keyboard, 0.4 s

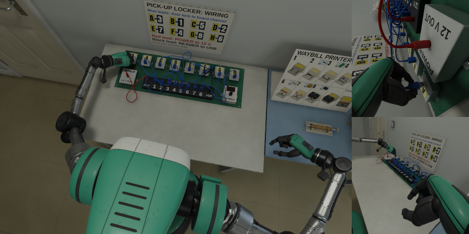R 413 839 146, -56 83 1, -40 -29 87, 12, tips 15 28 124, 15 66 126, 6 44 74, -10 40 66, -21 39 60. L -269 998 698, 17 62 76, -98 6 17, 3, tips 15 -36 124, 16 -61 126, 6 -45 62, -10 -43 56, -22 -42 51. Base. Camera 1061, 0 95 32, 100 0 0

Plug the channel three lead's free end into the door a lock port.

R> x1 L> a1 f2 s1 k1 x3
